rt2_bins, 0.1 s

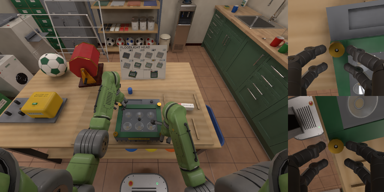R 350 -120 124, 0 1 -100, 97 -23 0, 34, tips 18 -25 147, 18 25 146, -18 23 146, -18 -23 146. L 544 168 123, 0 0 -100, -15 -99 0, 34, tips 19 25 147, 18 -25 146, -18 -23 146, -18 24 146. Base. Head 0 52. Camera 108 0 790, 62 0 -79, 0 -100 0

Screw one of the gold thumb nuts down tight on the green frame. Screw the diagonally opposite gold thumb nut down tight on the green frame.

0 131 129 128 128 128 172 185 128 128 128 128 128 128 128 128 128 128 128 128 129 125 128 128 128 173 185 128 128 128 128 128 128 128 128 128 128 128 128 128 128 128 128 128
